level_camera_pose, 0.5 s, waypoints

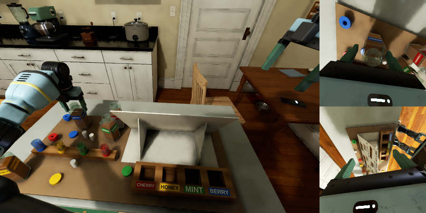R 328 166 331, -25 97 -3, 8 -1 -100, 110. L -423 448 514, 0 100 -1, 100 0 2, 80. Base. Head 15 40. Camera 581, 0 64 77, 100 0 0
R582542333475597497508499400110 L394612378500600499600500502080 B500500500 E500500

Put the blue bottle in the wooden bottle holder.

L394617378500600499600500502039 E499500
